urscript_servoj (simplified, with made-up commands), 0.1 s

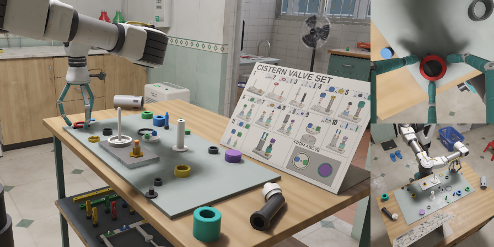R joints 77 11 -90 98 -106 90 65, 388 113 829, 0 0 -100, -93 -38 0, 62, tips 0 -37 199, 33 19 200, -33 19 200. Torso joints 344. Base. Camera -204 -1025 1240, 66 68 -31, 72 -69 3
servoj([1.3468, 0.1900, -1.5639, 1.7157, -1.8419, 1.5650, 1.1377])
rq_move(164)
set_thumb([0.000, -0.037, 0.199])
set_index([0.033, 0.019, 0.200])
set_middle([-0.033, 0.019, 0.200])
set_torso([0.344])
set_base([0.000, 0.000, 0.0000])

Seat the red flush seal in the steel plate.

servoj([1.3463, 0.1899, -1.5643, 1.7168, -1.8428, 1.5646, 1.1386])
rq_move(178)
set_thumb([0.000, -0.032, 0.199])
set_index([0.028, 0.017, 0.200])
set_middle([-0.028, 0.017, 0.200])
set_base([0.000, 0.000, 0.0001])
